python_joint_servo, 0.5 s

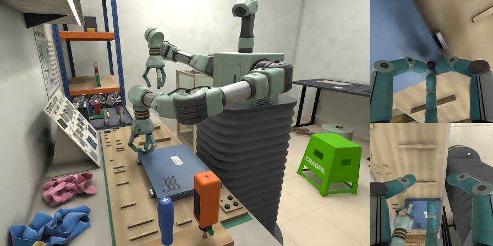R joints 114 63 -86 127 -112 129 52, 351 -293 277, 0 0 -100, -86 52 0, 60, tips 0 -38 146, 33 19 147, -33 19 147. L joints 81 11 -89 88 -133 107 43, 495 -11 50, 0 0 -100, 100 0 0, 16, tips 0 16 132, 14 -9 132, -14 -8 132. Torso joints 336. Base. Camera 659 809 467, -37 -87 -33, -92 39 0
right.servo_j([1.989, 1.096, -1.506, 2.212, -1.962, 2.254, 0.902])
right.gripper.move(0.060)
right.move_thumb(0.000, -0.038, 0.146)
right.move_index(0.033, 0.019, 0.147)
right.move_middle(-0.033, 0.019, 0.147)
left.servo_j([1.407, 0.186, -1.562, 1.533, -2.329, 1.868, 0.749])
left.gripper.move(0.016)
left.move_thumb(0.000, 0.016, 0.132)
left.move_index(0.014, -0.009, 0.132)
left.move_middle(-0.014, -0.008, 0.132)
torso.move(0.336)
base.move(0.000, 0.000, 0.000)

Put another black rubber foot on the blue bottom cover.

right.servo_j([1.989, 1.095, -1.506, 2.213, -1.962, 2.254, 0.903])
right.move_thumb(0.000, -0.038, 0.147)
left.servo_j([1.443, 0.216, -1.551, 1.584, -2.308, 1.897, 0.752])
left.gripper.move(0.023)
left.move_thumb(0.000, 0.020, 0.132)
left.move_index(0.017, -0.010, 0.132)
left.move_middle(-0.017, -0.010, 0.132)
